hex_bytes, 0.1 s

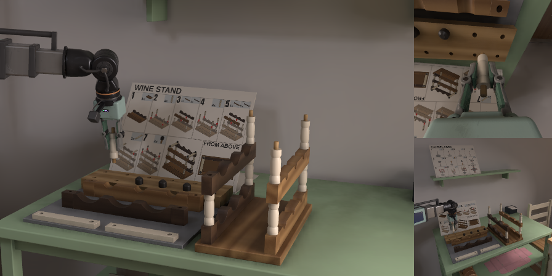R -253 400 1608, 4 98 21, -97 -1 25, 20. Camera 1336, 0 23 97, 100 -1 0

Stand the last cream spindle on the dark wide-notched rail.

8AD72878E7F97FC7F2FEA
